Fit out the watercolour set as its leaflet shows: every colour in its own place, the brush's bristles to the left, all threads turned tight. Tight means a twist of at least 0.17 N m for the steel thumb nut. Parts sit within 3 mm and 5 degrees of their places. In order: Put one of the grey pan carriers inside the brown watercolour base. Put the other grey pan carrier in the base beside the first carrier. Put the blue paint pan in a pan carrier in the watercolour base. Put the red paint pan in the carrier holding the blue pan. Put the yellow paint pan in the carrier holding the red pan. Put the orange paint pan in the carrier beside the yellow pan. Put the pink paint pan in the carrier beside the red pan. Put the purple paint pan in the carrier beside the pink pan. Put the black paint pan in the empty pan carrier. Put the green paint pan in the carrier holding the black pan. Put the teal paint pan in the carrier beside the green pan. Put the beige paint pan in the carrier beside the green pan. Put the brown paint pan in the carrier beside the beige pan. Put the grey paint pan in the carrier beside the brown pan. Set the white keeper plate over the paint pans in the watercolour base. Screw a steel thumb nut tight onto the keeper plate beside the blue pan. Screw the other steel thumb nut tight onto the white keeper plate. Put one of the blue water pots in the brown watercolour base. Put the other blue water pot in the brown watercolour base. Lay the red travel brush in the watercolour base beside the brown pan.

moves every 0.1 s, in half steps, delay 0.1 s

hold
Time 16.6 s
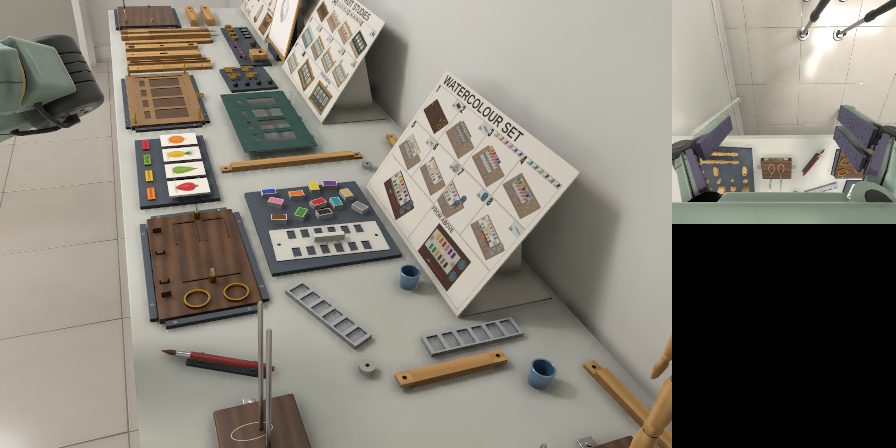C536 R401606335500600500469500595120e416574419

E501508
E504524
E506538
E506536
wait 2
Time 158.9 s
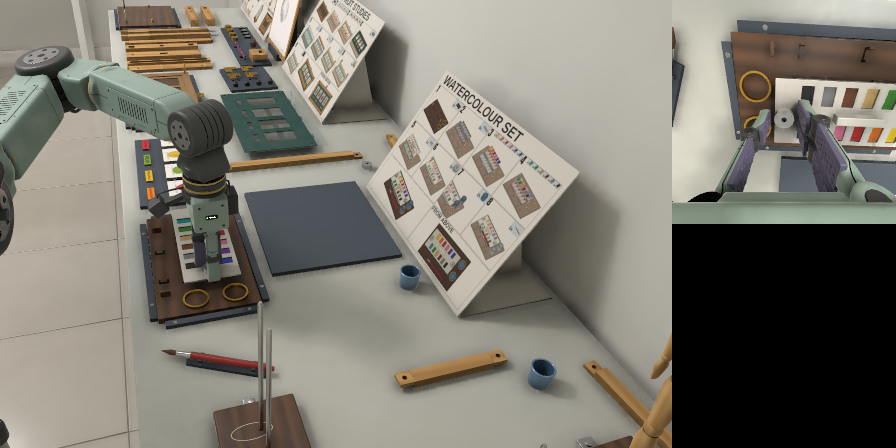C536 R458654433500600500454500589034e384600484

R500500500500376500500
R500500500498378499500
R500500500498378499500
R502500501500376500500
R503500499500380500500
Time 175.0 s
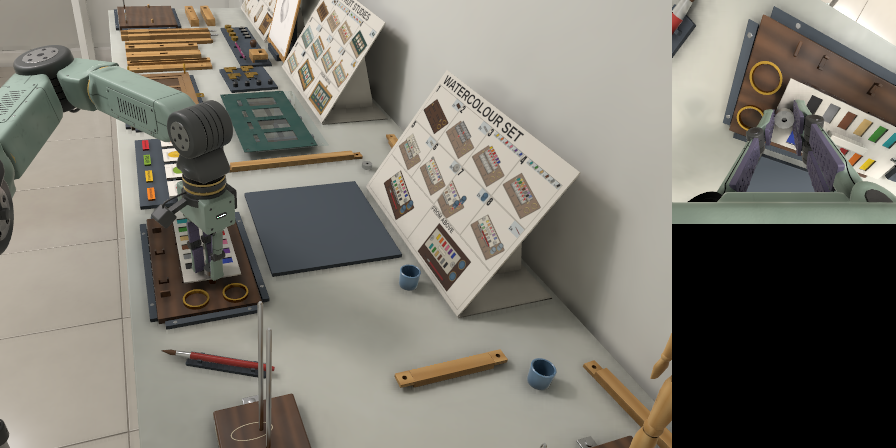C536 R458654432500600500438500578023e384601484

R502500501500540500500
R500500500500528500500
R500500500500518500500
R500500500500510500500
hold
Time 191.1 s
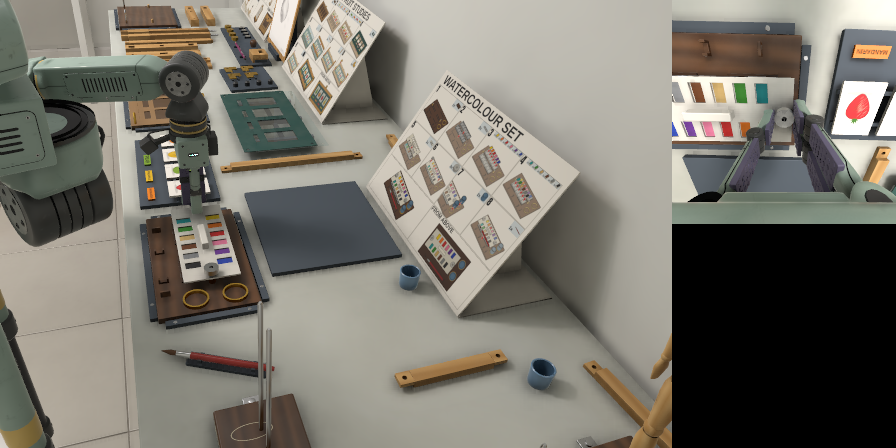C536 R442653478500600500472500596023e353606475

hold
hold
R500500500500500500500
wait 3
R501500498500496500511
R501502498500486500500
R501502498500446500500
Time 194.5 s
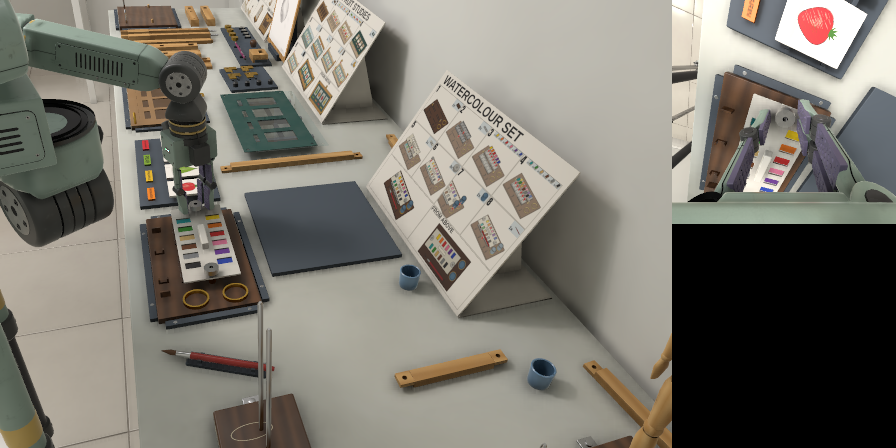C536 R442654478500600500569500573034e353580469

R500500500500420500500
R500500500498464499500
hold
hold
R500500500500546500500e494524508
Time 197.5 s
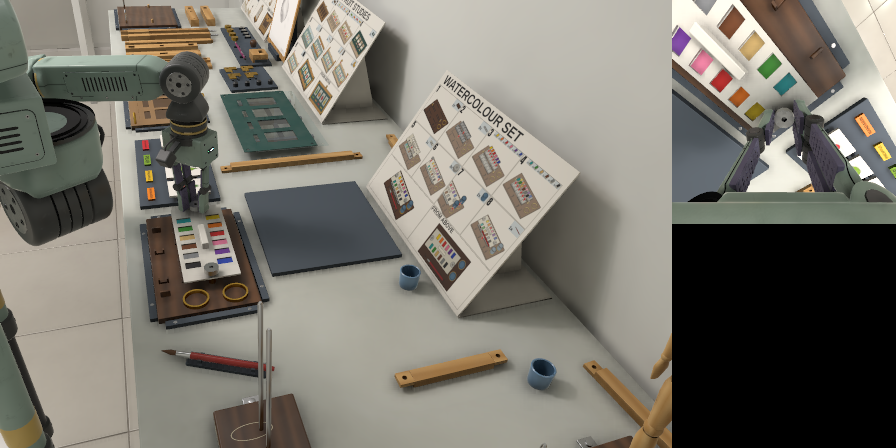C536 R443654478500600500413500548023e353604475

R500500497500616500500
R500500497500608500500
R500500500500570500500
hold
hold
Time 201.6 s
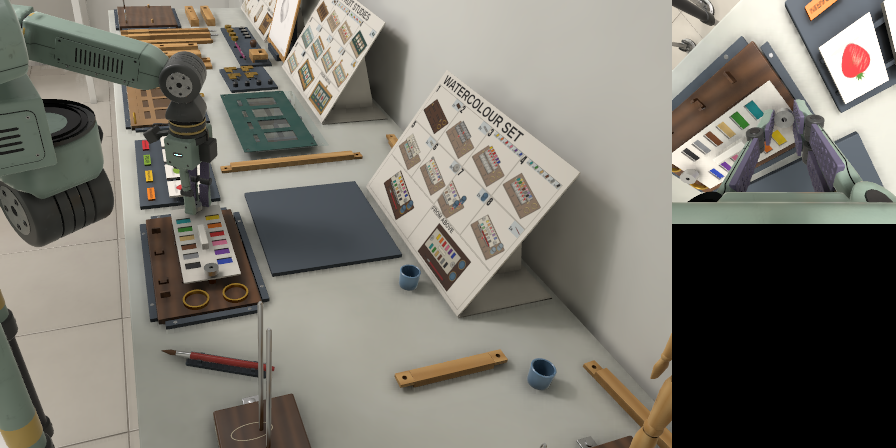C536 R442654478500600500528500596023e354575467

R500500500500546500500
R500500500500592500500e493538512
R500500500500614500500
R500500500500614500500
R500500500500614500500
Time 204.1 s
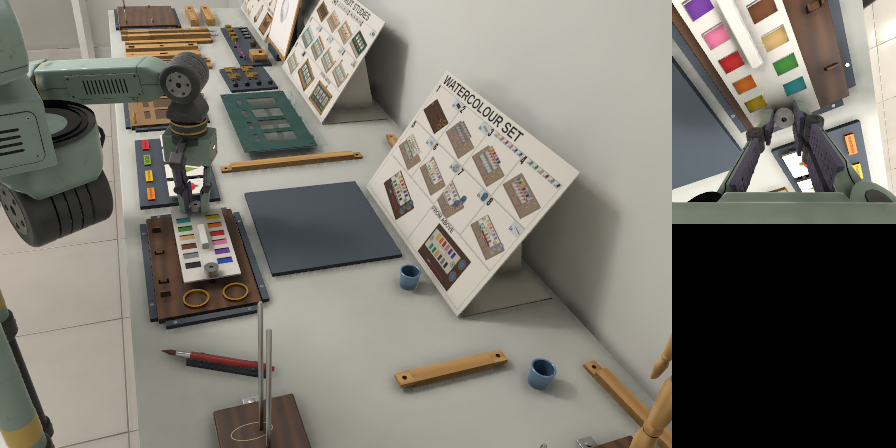C536 R443654478500600500402500520023e353606475

R498500499500616500500
R500500497500616500500
R500500497500608500500
R500500497500568500500
R500500500500528500500
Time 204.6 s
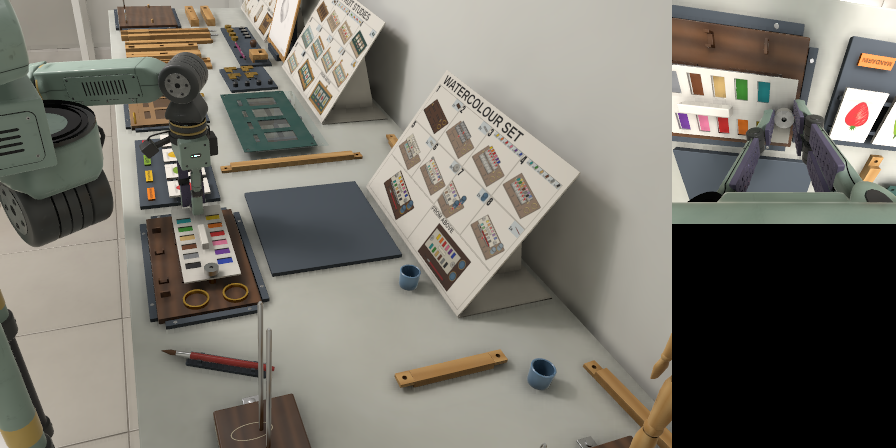C536 R442654478500600500465500594023e353609475

hold
hold
R500500500500496500511
R500500500500486500500
R500500500500446500500
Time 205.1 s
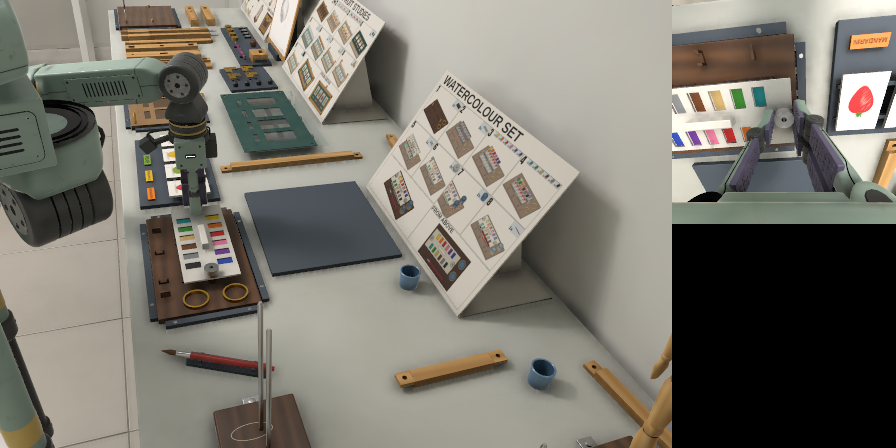C536 R442654478501600500476500597024e353609475

R501500498500406500500
R500500500500384500500
R502500501500378500500
R502500501500378500500
R500500500498380499500
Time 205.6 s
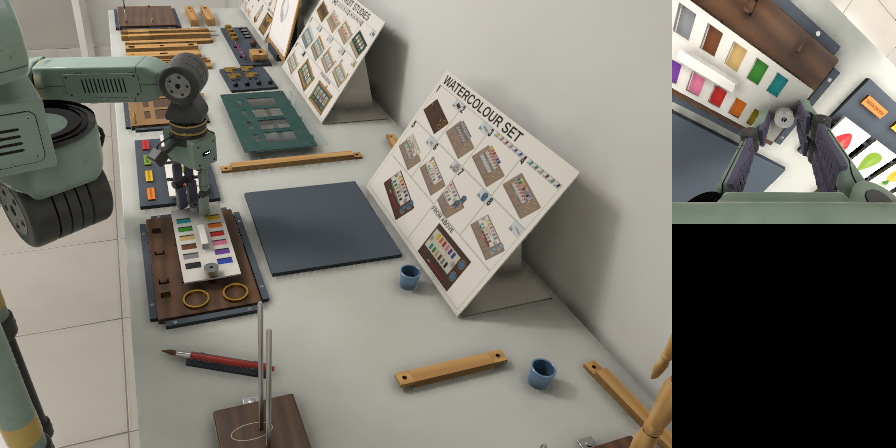C536 R443654478500600500414500551034e353604475

R499500502498380499500
R499500502500378500500
R499500502500378500500
R500500500500380500500
R500498500498380499500
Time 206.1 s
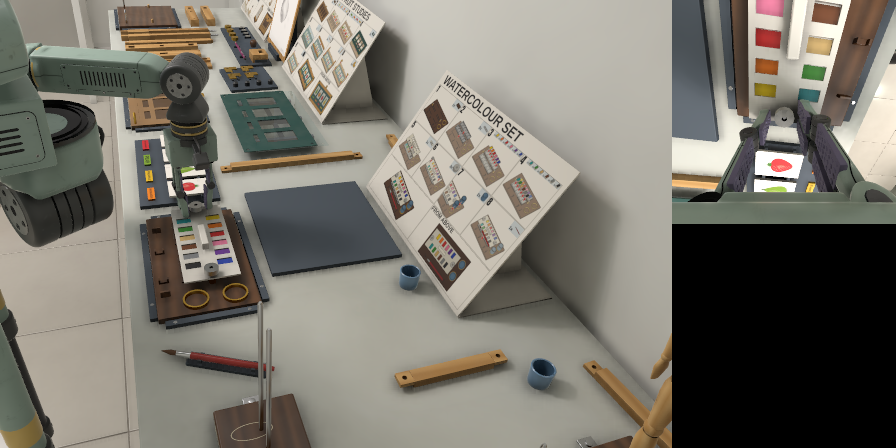C536 R443654478500600500415500447034e352596473

R500498500500380500500
R499500502500378500500
R499500502500386500480
R499500502500424500500
R500500500501464498500
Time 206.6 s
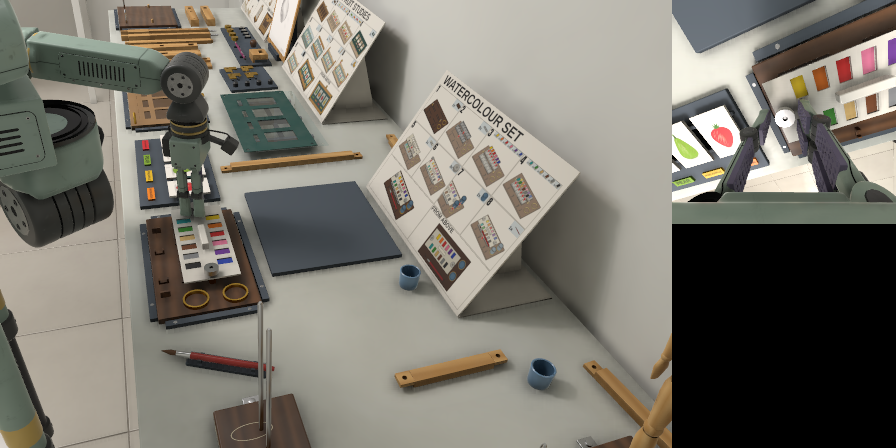C536 R442654478500600500505500400033e353587471

hold
hold
hold
R500500500500544500500
R500500500500588500500
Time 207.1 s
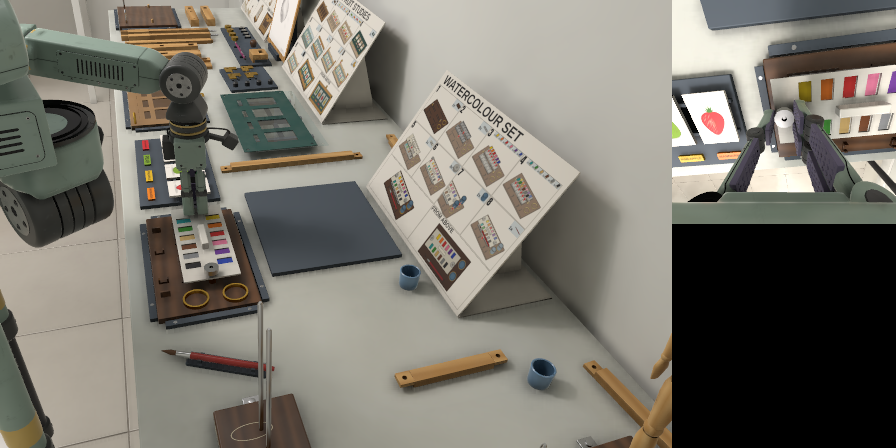C536 R442654478500600500521500402023e353585470

R500500500500610500500
R500500500500610500500
R500500500500608500500
R501500498500608500500
R501500498500610500500
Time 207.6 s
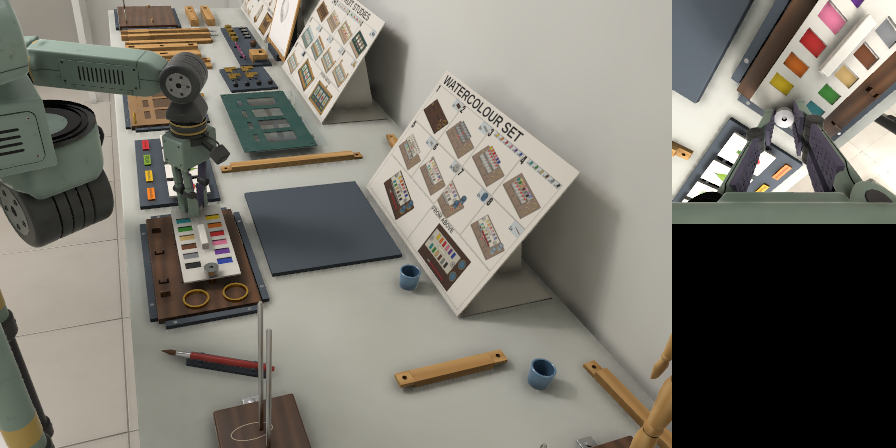C536 R442654478500600500438500422023e352593472

R501500498500610500500
R501500498500612500500
R501500498500608500500
R501500498500592500500
R500500497500576500500
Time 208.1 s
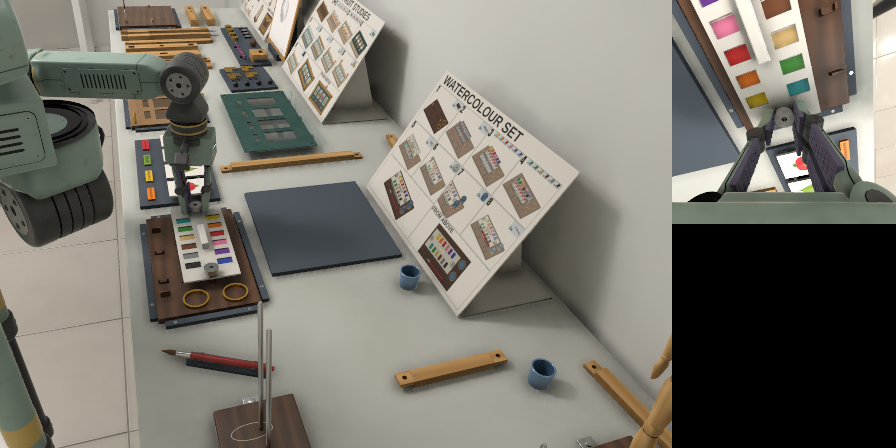C536 R443654478500600500400500508023e353601474

R501500498500556500500
R500500500500540500500
R500500500500528500500
R500500500500518500500
hold
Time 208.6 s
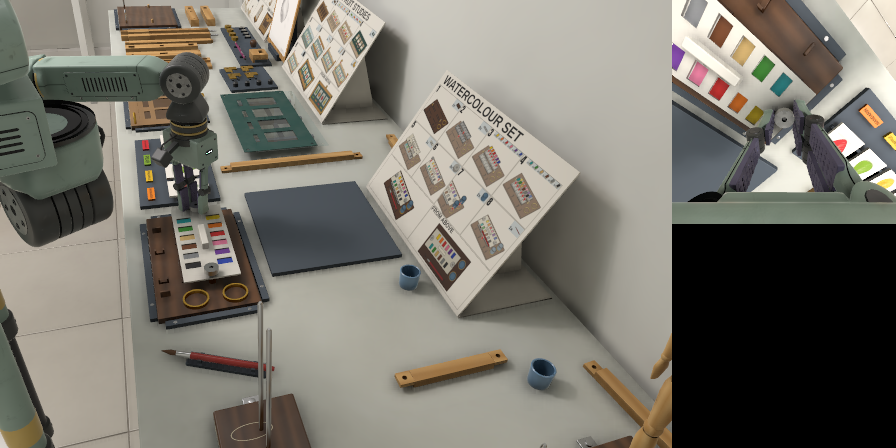C536 R443654478500600500415500552023e353604475

hold
R498500499500516500500
R498500499500530500500
R500500500500530500500
R500500500500520500500
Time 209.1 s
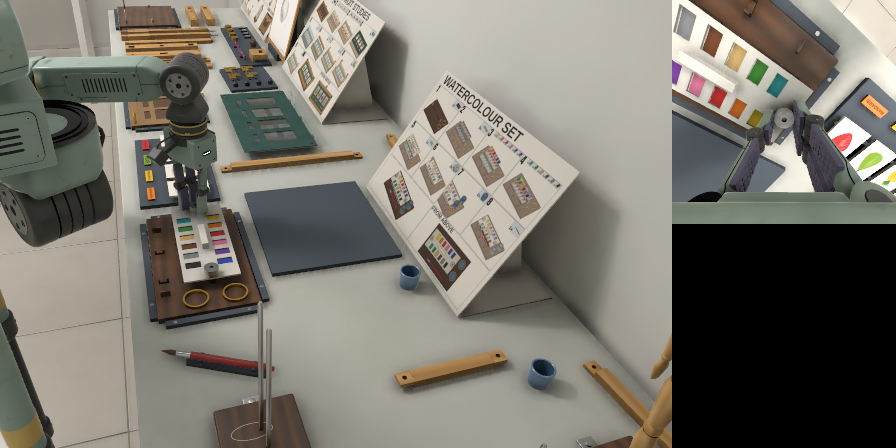C536 R443654478500600500422500563023e353605475

hold
hold
R501500498500502500500
hold
R501500498500504500500
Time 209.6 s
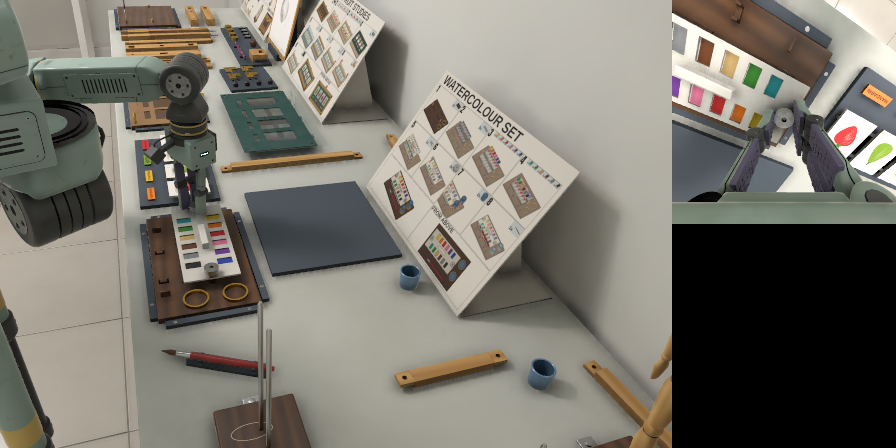C536 R443654478500600500429500570023e353606475

R498500499500526500500
R498500499500550500500
R498500499500552500500
R500500500500538500500
R501500498500520500500
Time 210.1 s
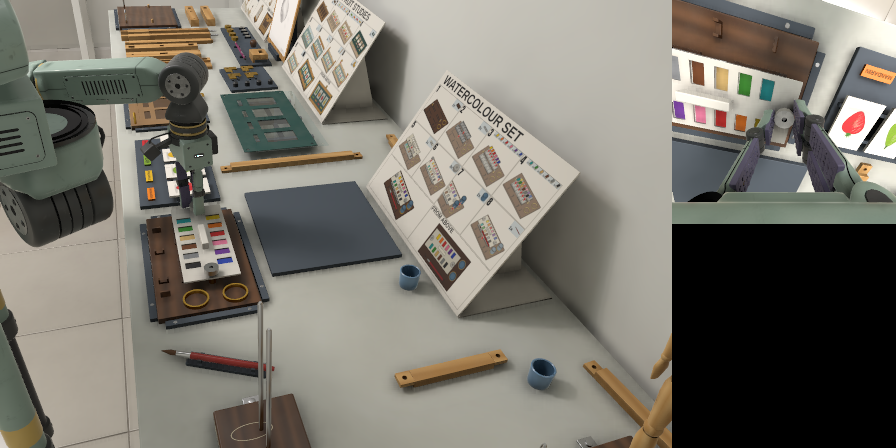C536 R442654478500600500449500586023e353607475

hold
hold
R500500500500520500500
R498500499500536500500
R500500497500528500500
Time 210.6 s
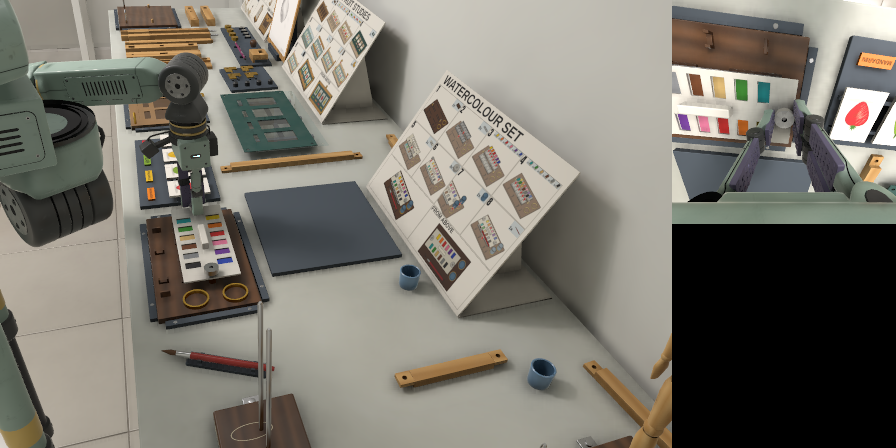C536 R442654478500600500461500592023e353608475

R501500498
hold
hold
R501500498500502500510
hold
hold
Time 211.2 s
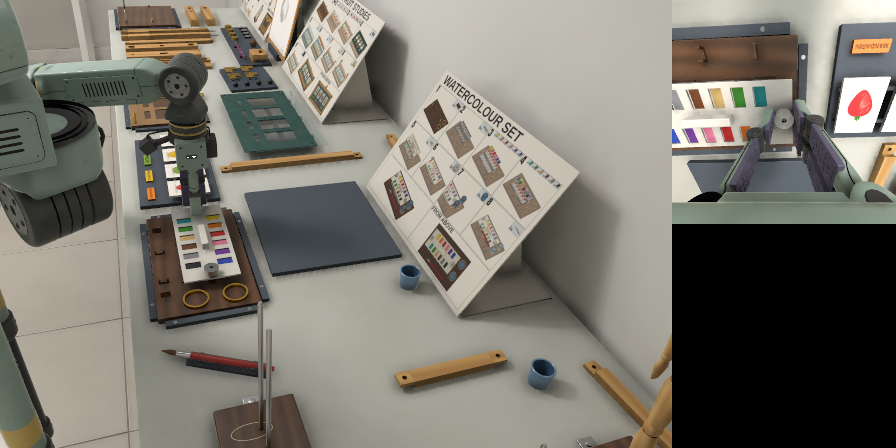C536 R442654478500600500472500596024e353609475

hold
R500490500
R500470500
R513460493500496500500
R537462478500490500500
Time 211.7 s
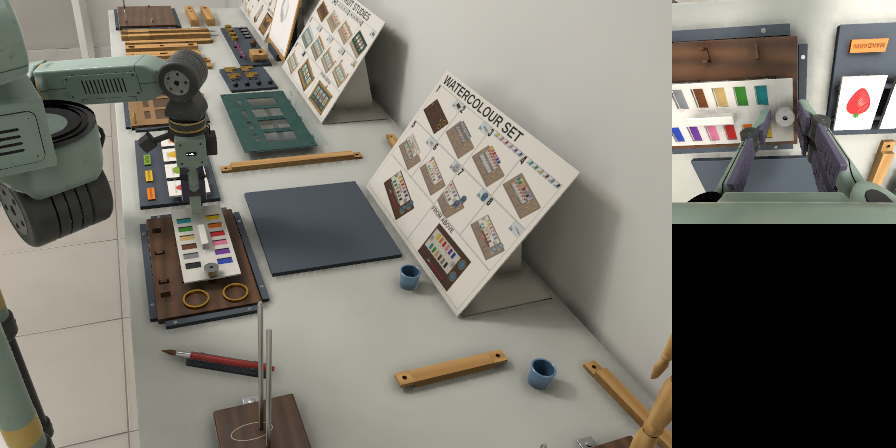C536 R442651477500600500473500596033e354607476

R566474460499482502500
R593488446499476502500
R608498437498472499516
R610500434500470497500
R607500434498470499500
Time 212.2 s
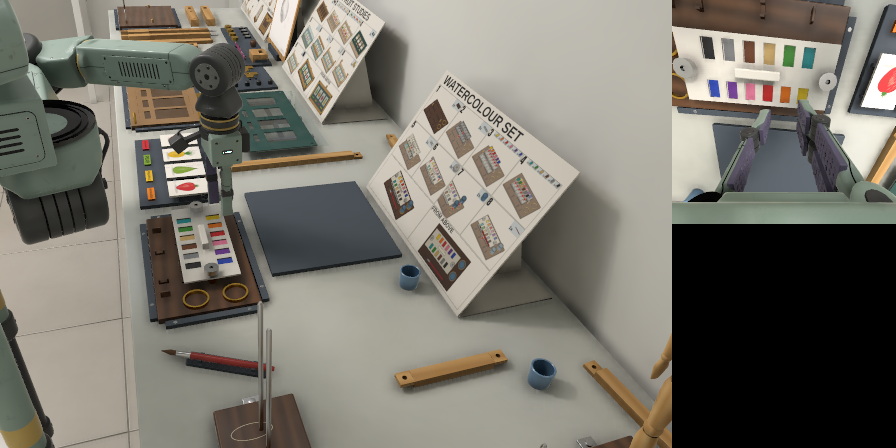C536 R461646466500600500457499590034e375597489

R610500434498470499500
R610502434498470499500
R614500432500470497500
R613500433500470497500
R612500435500470497500
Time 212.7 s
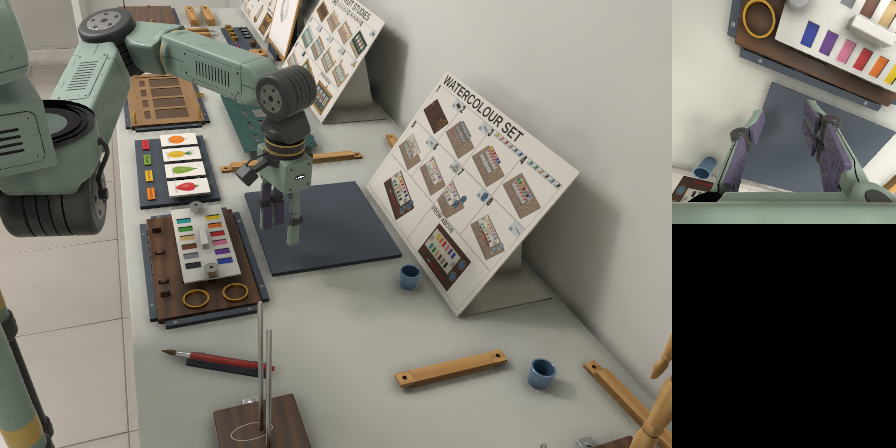C536 R489646449499600500434499576049e413586496

R610500436500470497500
R613500433500470497500
R610500434500470497500
R613500433498470499500
R613500436500470500500
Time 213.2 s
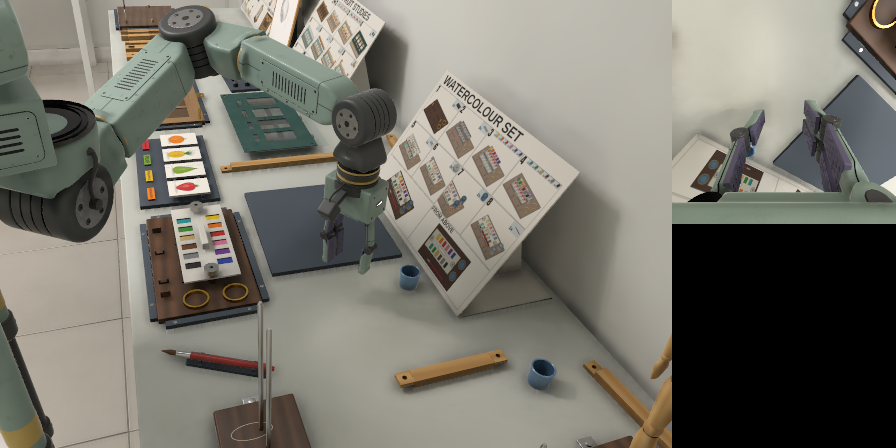C536 R518646431500600500417500555049e448581488

R610502436501470498500
R612502435501470496500
R612500435500470497500
R610500436500470497500
R613502436500470497500
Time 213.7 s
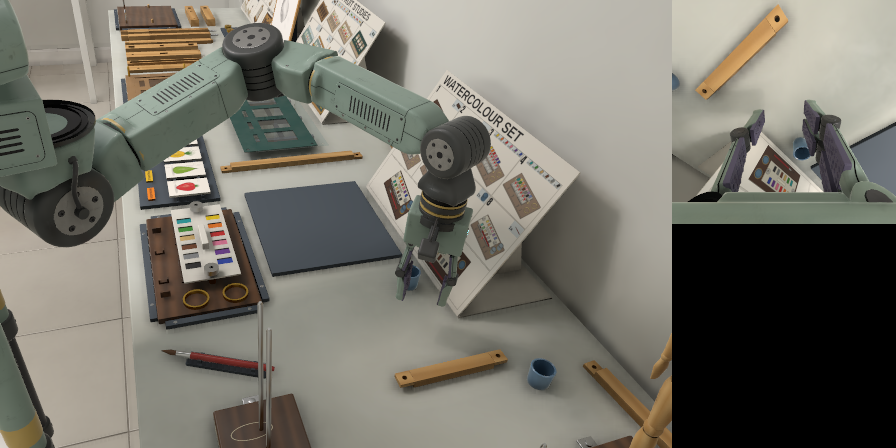C536 R546646413499600500405499531049e476582469

R613502436500470497500
R612502438501470498500
R609504438502470497500
R604508442502472497500
R581514454500478497500
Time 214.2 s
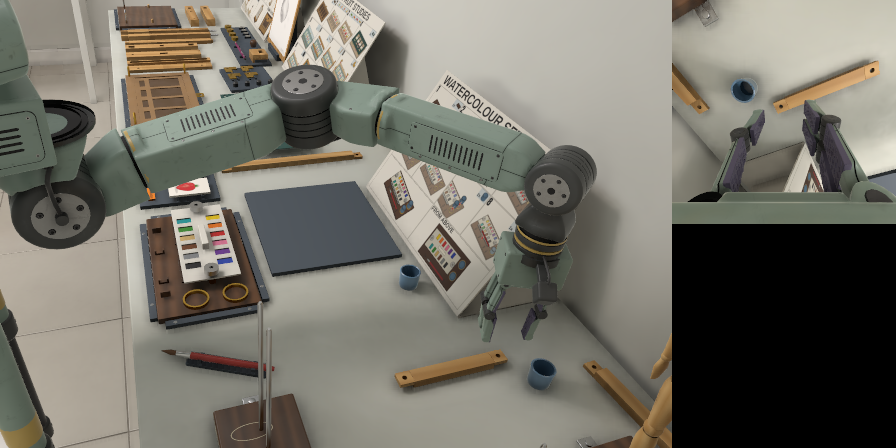C536 R575645395499600500400499504049e497587439

R554522473500486497500
R526522492
R512514501502498497500
R503504502
hold
